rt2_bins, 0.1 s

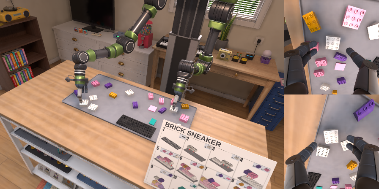R 713 -379 937, -2 -1 -100, -88 -47 3, 77, tips 0 -47 146, 12 46 147, -12 46 147. L 470 150 935, -2 0 -100, 100 5 -2, 76, tips 0 47 146, 12 -46 147, -12 -46 147. Base. Camera 1371 286 1662, -73 -30 -61, -43 90 8

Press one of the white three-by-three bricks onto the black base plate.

0 128 128 128 128 128 128 99 128 128 128 128 128 128 128 128 128 128 128 128 128 128 128 100 128 128 128 128 128 128 128 128 128 128 128 128
